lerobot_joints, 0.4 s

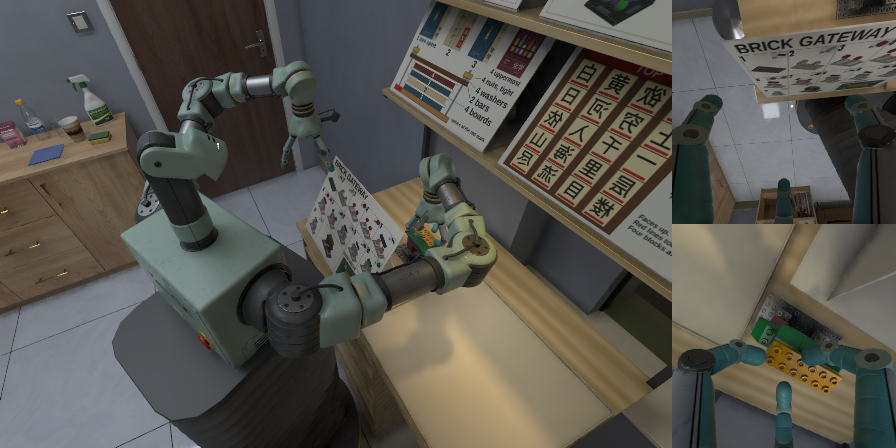R joints 81 29 -79 79 -141 121 121, 574 -193 145, -3 -5 -100, 40 91 -6, 42, tips 0 -29 132, 25 14 133, -25 15 132. L joints 112 37 -93 99 -112 120 -68, 483 182 336, 0 0 -100, 0 -100 0, 142, tips 0 82 147, 71 -41 147, -71 -41 147. Torso joints 368. Base. Camera -127 -508 944, 51 51 -70, 65 -76 -8
{"right_j1.pos": 81.0, "right_j2.pos": 29.2, "right_j3.pos": -79.1, "right_j4.pos": 78.7, "right_j5.pos": -141.3, "right_j6.pos": 121.3, "right_j7.pos": 120.5, "right_grip.pos": 30, "right_thumb_x.pos": 0.0, "right_thumb_y.pos": -29.5, "right_thumb_z.pos": 132.4, "right_index_x.pos": 25.4, "right_index_y.pos": 14.4, "right_index_z.pos": 132.6, "right_middle_x.pos": -25.2, "right_middle_y.pos": 14.5, "right_middle_z.pos": 132.4, "left_j1.pos": 112.3, "left_j2.pos": 37.1, "left_j3.pos": -92.9, "left_j4.pos": 99.2, "left_j5.pos": -112.0, "left_j6.pos": 120.5, "left_j7.pos": -68.2, "left_grip.pos": 100, "left_thumb_x.pos": 0.0, "left_thumb_y.pos": 82.0, "left_thumb_z.pos": 146.6, "left_index_x.pos": 71.1, "left_index_y.pos": -41.1, "left_index_z.pos": 146.5, "left_middle_x.pos": -71.1, "left_middle_y.pos": -41.1, "left_middle_z.pos": 146.5, "t1.pos": 368.5, "forward.pos": 0.0, "left.pos": 0.0, "turn_left.pos": 0.0}

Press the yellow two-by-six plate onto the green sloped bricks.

{"right_j1.pos": 79.6, "right_j2.pos": 27.2, "right_j3.pos": -76.6, "right_j4.pos": 77.6, "right_j5.pos": -141.3, "right_j6.pos": 118.7, "right_j7.pos": 122.5, "right_grip.pos": 21, "right_thumb_x.pos": 0.0, "right_thumb_y.pos": -23.5, "right_thumb_z.pos": 132.4, "right_index_x.pos": 19.1, "right_index_y.pos": 11.2, "right_index_z.pos": 132.6, "right_middle_x.pos": -18.9, "right_middle_y.pos": 11.3, "right_middle_z.pos": 132.3, "left_j1.pos": 112.3, "left_j2.pos": 37.1, "left_j3.pos": -92.9, "left_j4.pos": 99.2, "left_j5.pos": -112.0, "left_j6.pos": 120.5, "left_j7.pos": -68.2, "left_grip.pos": 100, "left_thumb_x.pos": 0.0, "left_thumb_y.pos": 82.0, "left_thumb_z.pos": 146.6, "left_index_x.pos": 71.1, "left_index_y.pos": -41.1, "left_index_z.pos": 146.5, "left_middle_x.pos": -71.1, "left_middle_y.pos": -41.1, "left_middle_z.pos": 146.5, "t1.pos": 368.5, "forward.pos": 0.0, "left.pos": 0.0, "turn_left.pos": 0.0}
